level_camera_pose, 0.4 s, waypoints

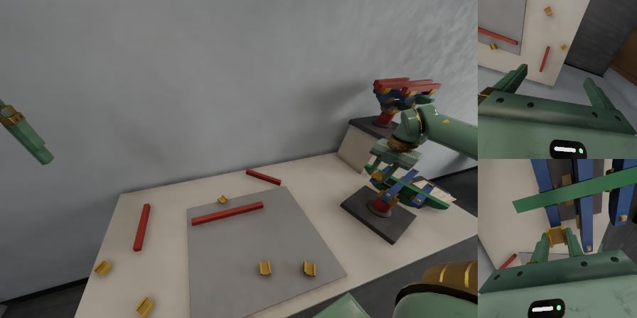R 502 398 416, 1 100 1, 53 0 -85, 31. L -390 164 194, 0 100 0, -92 0 -39, 110. Base. Head -23 38. Camera 603, 0 62 79, 100 0 0
R625599354501600501553500415031 L403541299500600500408500461110 B500500500 E500500

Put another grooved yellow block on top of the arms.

R626601354501600501553501415021
